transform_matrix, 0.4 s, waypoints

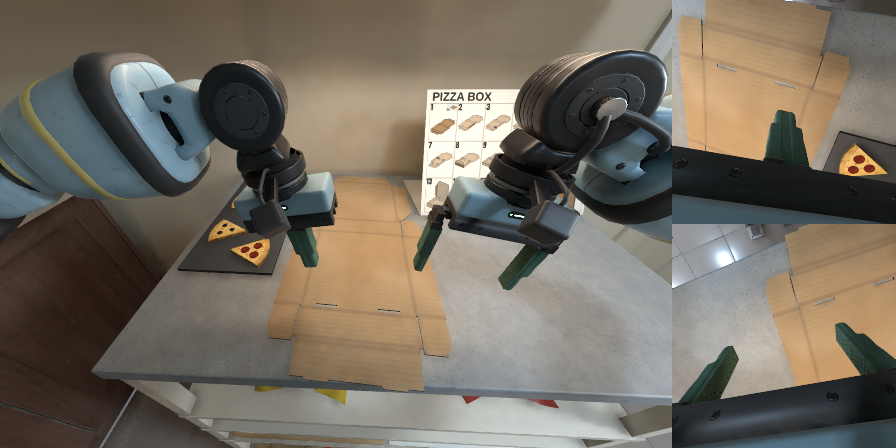R 440 -162 113, -5 12 -99, 13 99 12, 110. L 457 54 108, -1 -21 -98, 6 98 -21, 0. Base. Head 3 39. Camera 224 4 361, 78 4 -63, 5 -100 0
right matrix: -0.991 0.126 -0.051 0.440 0.119 0.985 0.124 -0.162 0.066 0.117 -0.991 0.113; gripper: 0.110
left matrix: -0.998 0.058 -0.007 0.457 0.058 0.977 -0.206 0.054 -0.005 -0.206 -0.978 0.108; gripper: 0.000
base: 0.000 0.000 0.000
head: 0.048 0.680

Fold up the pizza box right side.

right matrix: -0.998 0.055 -0.009 0.442 0.055 0.998 0.011 -0.145 0.010 0.011 -1.000 0.112
left matrix: -0.998 0.057 -0.007 0.457 0.058 0.977 -0.206 0.054 -0.005 -0.207 -0.978 0.108
head: 0.047 0.679
